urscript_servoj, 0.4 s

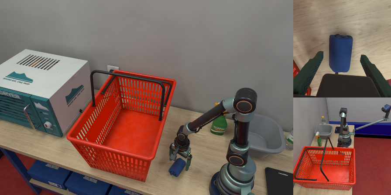R joints 8 6 144 32 103, 249 -37 946, -4 1 -100, -93 36 4, 80. Camera 240 541 1860, 23 -72 -66, -95 -31 1
servoj([0.1475, 0.1015, 2.5205, 0.5568, 1.7904])
rq_move(0)

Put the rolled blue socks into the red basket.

servoj([0.1487, 0.3065, 2.5265, 0.3128, 1.7929])
